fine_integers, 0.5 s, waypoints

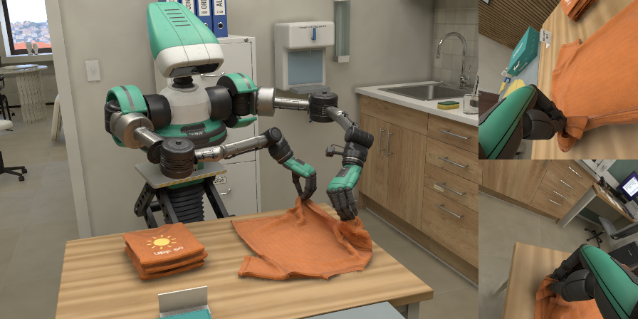R 362 259 67, 0 0 -100, 69 73 0, 0, tips 14 39 125, 21 53 126, 3 50 125, -13 47 122, -28 49 109. L 620 198 97, 26 5 -96, -14 99 1, 0, tips 14 -44 124, 20 -50 126, 4 -45 124, -12 -46 122, -27 -49 109. Base. Camera 1564 -676 641, -83 48 -28, 51 86 -4
36213,25900,6718,-11587,-29161,-50,0,1437,3937,12508,2059,5268,12630,281,5010,12506,-1251,4698,12173,-2796,4884,10937,62013,19768,9733,-2055,28699,440,0,1408,-4425,12421,2033,-5016,12554,364,-4488,12438,-1207,-4637,12205,-2721,-4852,10933,0,0,0

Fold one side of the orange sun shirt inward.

35701,23876,5918,-12565,-28785,10,0,1967,7548,10662,1917,2980,11604,457,4110,12005,-1246,4714,12163,-2787,4880,10938,60816,15823,8733,-413,29009,112,0,1952,-7685,10660,1929,-3022,11684,468,-3681,12012,-1207,-4638,12207,-2714,-4848,10933,0,0,0
